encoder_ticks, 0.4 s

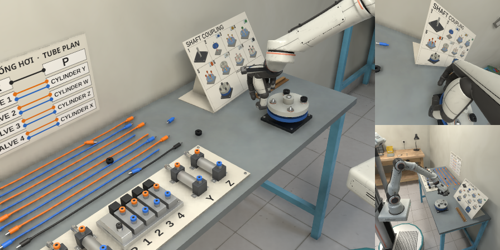R joints -30 14 116 -61 41 77, 597 206 95, -1 0 -100, 94 -33 -1, 21, tips 24 37 155, 24 96 156, 9 62 106, -14 57 94, -30 56 84. Torso joints 516. Base. Camera -411 1035 880, 73 -39 -56, -50 -87 -4
1712,2209,3362,1349,2519,2920,21,24,37,155,24,96,156,9,62,106,-14,57,94,-30,56,84,516,0,0,2048

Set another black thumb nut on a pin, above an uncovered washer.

1668,2321,3258,1366,2427,2873,21,24,37,155,24,96,156,9,62,106,-14,57,93,-30,55,83,516,0,0,2048
